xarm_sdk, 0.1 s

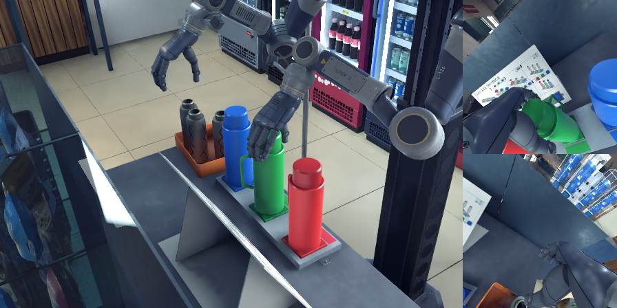R 464 -394 301, 0 0 -100, 98 -18 0, 79, tips 15 0 124, 21 93 125, 4 93 125, -12 94 121, -27 92 108. L 402 -94 215, 0 -1 -100, -100 -3 0, 86, tips 15 4 124, 21 -97 125, 4 -97 126, -13 -97 122, -28 -98 106. Base. Camera 1020 658 844, -46 -69 -55, -81 59 -6
right.set_servo_cartesian([463.8, -394.0, 301.4, 179.9, 0.1, 79.6])
right.set_gripper_position(695)
right.move_thumb(15.0, -0.2, 124.3)
right.move_index(21.4, 93.1, 125.4)
right.move_middle(4.3, 93.5, 125.2)
right.move_ring(-12.2, 93.9, 121.4)
right.move_little(-27.2, 92.0, 108.2)
left.set_servo_cartesian([402.4, -94.5, 215.4, 179.9, -0.7, -88.4])
left.set_gripper_position(761)
left.move_thumb(14.9, 3.5, 124.1)
left.move_index(21.3, -97.5, 125.4)
left.move_middle(4.3, -97.4, 125.6)
left.move_ring(-12.7, -97.4, 121.7)
left.move_little(-28.1, -98.2, 105.5)
base.move(0.0, 0.0, 0.0)

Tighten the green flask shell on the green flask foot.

right.set_servo_cartesian([463.8, -394.0, 301.3, 179.9, 0.1, 79.6])
right.set_gripper_position(691)
right.move_thumb(15.1, -0.1, 124.3)
right.move_index(21.4, 92.6, 125.4)
right.move_middle(4.4, 93.5, 125.2)
right.move_ring(-12.1, 94.4, 122.0)
right.move_little(-28.0, 95.0, 107.2)
left.set_servo_cartesian([402.0, -94.8, 212.4, 180.0, -0.1, -70.5])
left.set_gripper_position(675)
left.move_thumb(14.9, -2.6, 124.1)
left.move_index(21.3, -92.5, 125.4)
left.move_middle(4.3, -93.5, 125.6)
left.move_ring(-12.6, -92.4, 121.7)
left.move_little(-28.1, -97.1, 106.6)
base.move(0.2, 0.0, 0.0)
